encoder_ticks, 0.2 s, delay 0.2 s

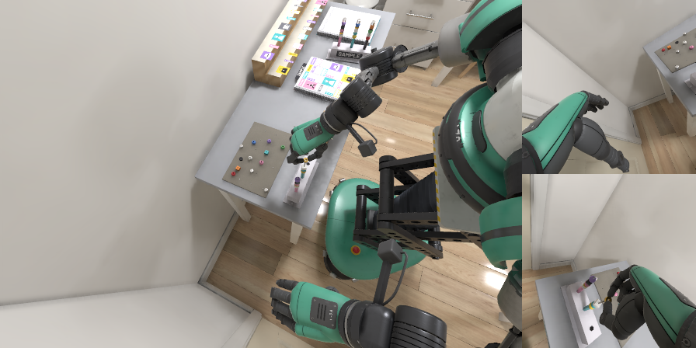R joints 46 21 -53 125 26 -97 43, 405 30 958, 0 1 -100, 90 43 0, 2, tips 18 34 106, 19 58 108, 7 43 67, -10 41 60, -21 40 54. L joints -4 42 35 143 54 -102 16, 356 347 1017, 0 0 -100, -100 0 0, 96, tips 15 12 123, 21 -106 124, 4 -106 125, -13 -107 122, -28 -104 102. Torso joints 269. Base. Camera 405 320 1537, 17 -36 -92, -97 -22 -10
2577,2285,1440,3472,2347,940,2533,2,18,34,106,19,58,108,7,43,67,-10,41,60,-21,40,54,1999,2522,2449,3673,2663,891,2229,96,15,12,123,21,-106,124,4,-106,125,-13,-107,122,-28,-104,102,269,0,0,2048

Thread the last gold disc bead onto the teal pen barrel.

2568,2290,1435,3469,2339,953,2533,0,18,36,105,19,56,106,7,43,67,-10,41,60,-21,40,54,1999,2522,2449,3673,2663,891,2229,96,15,12,123,21,-106,124,4,-106,125,-13,-107,122,-28,-104,102,269,0,0,2048
